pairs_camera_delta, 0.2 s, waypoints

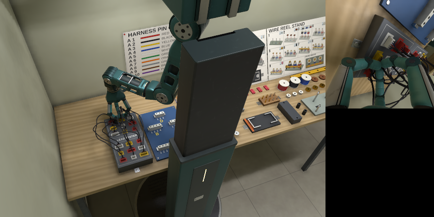R -208 44 1402, 17 91 37, 31 31 -90, 2, tips 0 -5 135, 10 6 137, -9 5 137. Base. Camera 1924, 2 -67 -75

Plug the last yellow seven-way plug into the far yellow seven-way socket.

position x=+0 y=+6 z=+6 rotation rx=+2.4 ry=-0.7 rz=+0.7 grip=-2 thumb thumb_x=+0 thumb_y=+2 thumb_z=-1 index index_x=-10 index_y=-6 index_z=-6 middle middle_x=+10 middle_y=-6 middle_z=-6
